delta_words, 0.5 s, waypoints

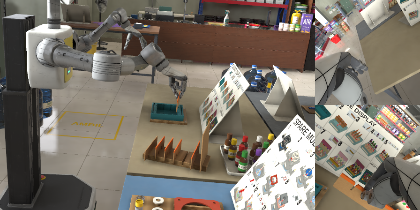R 134 482 1585, 13 99 -3, 98 -14 -13, 0, tips 18 45 133, 18 57 135, 7 49 68, -11 46 60. L -117 409 2309, 0 100 0, -100 0 -5, 104, tips 9 10 133, 25 -112 135, 7 -113 135, -11 -113 131. Base. Camera 655, 2 32 95, 100 -7 0

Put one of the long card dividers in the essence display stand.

R left 17 down 44 away 182 ccw 5t503535480i508463477m500500501r500499501 L away 1 tipaway 0 B500500500
